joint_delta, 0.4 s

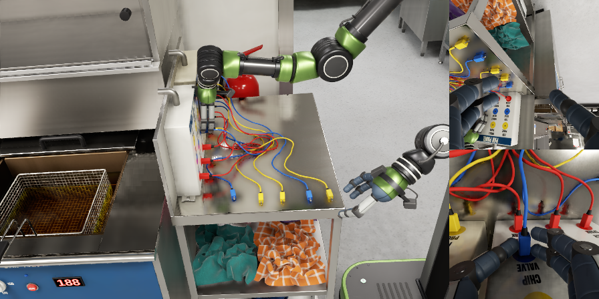R joints -6 35 68 -30 -92 -93, 703 -183 117, 12 19 -97, -16 97 17, 13, tips 0 -15 144, 12 16 146, -12 15 146. L joints -10 -47 141 -39 -50 -76, 343 206 140, 62 -29 -73, 42 91 0, 60, tips 0 39 145, 12 -38 147, -12 -38 147. Torso joints 757. Base. Camera 557 952 878, 7 -80 -60, -100 -2 -9

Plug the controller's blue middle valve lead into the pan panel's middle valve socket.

R478448656508460375502t500499500i500500500m500502500 L500499500499500501501t500501500i500500500m500499500 B500500500
